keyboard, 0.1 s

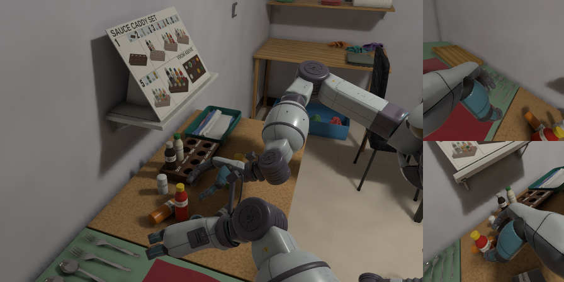R -43 660 768, -78 52 -35, -41 0 91, 63, tips 21 16 153, 29 100 155, 6 100 154. L -92 588 512, -35 70 62, 87 0 49, 61, tips 21 -17 154, 30 -98 155, 6 -98 154. Base. Camera 768, 0 53 85, 100 0 0

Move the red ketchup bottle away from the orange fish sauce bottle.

R> a1 f2 s1
